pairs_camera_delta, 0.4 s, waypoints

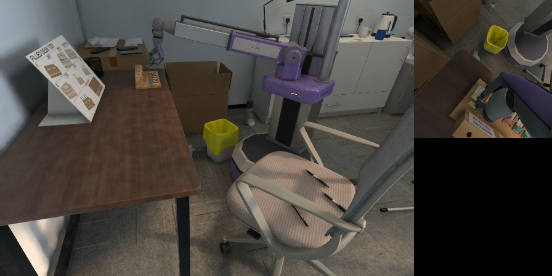R -348 -457 1502, -72 67 20, 65 54 53, 0, tips 22 45 120, 22 57 121, 6 36 87, -9 31 78, -19 33 70. Base. Camera 1229, 3 -85 -52

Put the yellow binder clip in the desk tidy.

position x=+0 y=+10 z=+5 rotation rx=+0.4 ry=+0.4 rz=+0.2 thumb thumb_x=+1 thumb_y=+5 thumb_z=-3 index index_x=+0 index_y=-5 index_z=-1 middle middle_x=+0 middle_y=+0 middle_z=+0 ring ring_x=+0 ring_y=+0 ring_z=+0 little little_x=+1 little_y=+0 little_z=+1 | base forward=+0 left=+0 turn_left=+0.0
